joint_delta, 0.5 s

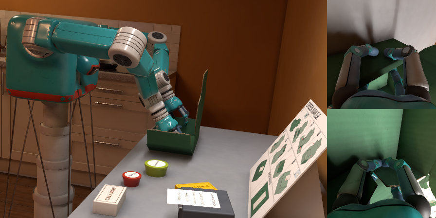R joints 87 37 -111 102 42 -58 158, 517 -147 17, 56 -3 -83, 53 -76 38, 4, tips 0 -7 122, 7 0 122, 0 10 123, -7 0 123. L joints 86 34 -101 100 45 -59 -35, 522 83 48, 56 -7 -83, 64 67 38, 18, tips 0 15 119, 17 0 119, 0 -16 119, -14 0 119. Torso joints 445. Base. Camera 547 -1447 433, -7 98 -21, 99 9 9

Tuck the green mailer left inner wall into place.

R489489492485490507496496t500508496i488500493m499487493r512500493 L498497501493493502503485t500496498i489500495m500508496r505500497 B500500500
